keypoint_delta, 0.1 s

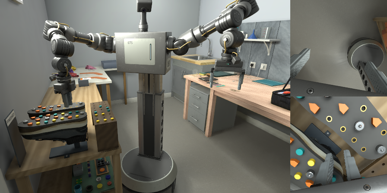R -407 347 850, 0 100 -1, 21 1 98, 22. L 373 241 792, 0 100 0, -95 0 33, 110. Base. Camera 569, 0 34 94, 100 1 0

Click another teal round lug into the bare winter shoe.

R563499508501501502502501502 L500500500 B500500500
